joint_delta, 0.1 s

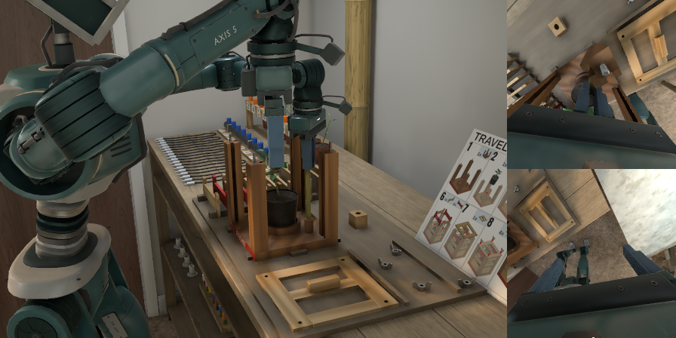R joints 126 56 -97 96 113 -111 43, 423 -299 395, 0 -1 -100, 0 -100 1, 110. L joints 91 34 -85 88 91 -95 29, 508 152 211, 0 0 -100, -44 -90 0, 9. Torso joints 469. Base. Camera 408 -1089 638, -2 94 -33, 100 1 -4

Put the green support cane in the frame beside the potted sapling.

L499500500500499501502491 B500500500
